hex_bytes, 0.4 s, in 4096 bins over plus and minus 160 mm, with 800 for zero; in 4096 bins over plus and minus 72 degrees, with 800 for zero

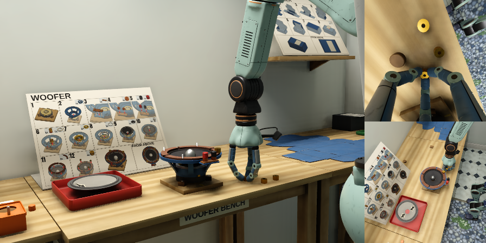R 176 305 1037, 0 100 0, -48 0 -88, 11, tips 0 -15 146, 11 7 146, -11 7 146. Base. Camera 321, 0 14 99, 100 3 0

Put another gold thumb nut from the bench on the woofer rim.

7FC80451E800800800FFF800800800800800800800800800800800800
